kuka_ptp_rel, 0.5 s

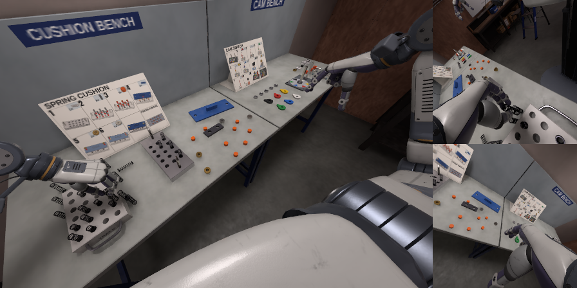R joints -13 69 64 116 83 -106 7, 353 -515 337, 0 0 -100, 100 0 0, 96, tips 15 -12 123, 23 106 124, 6 106 125, -10 41 66, -21 39 60. L joints 49 58 -45 113 102 -84 -46, 427 206 150, -4 4 -100, 7 100 3, 9, tips 16 -35 124, 24 -59 125, 6 -57 125, -9 -41 57, -21 -40 52. Torso joints 719. Base. Camera 121 -32 587, 59 -27 -76, -41 -91 0

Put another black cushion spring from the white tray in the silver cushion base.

L: PTP_REL {A1 7.74, A2 -19.28, A3 -7.73, A4 -15.12, A5 -10.84, A6 -1.25, A7 9.36}
L: GRIP(0.0)
L: SET_thumb({thumb_x -0.1, thumb_y -4.2, thumb_z -1.8})
L: SET_index({index_x 0.2, index_y 1.5, index_z 0.0})
L: SET_middle({middle_x -0.7, middle_y 1.1, middle_z -0.5})
L: SET_ring({ring_x -0.8, ring_y -1.7, ring_z -1.3})
L: SET_little({little_x -0.4, little_y -1.0, little_z -0.9})
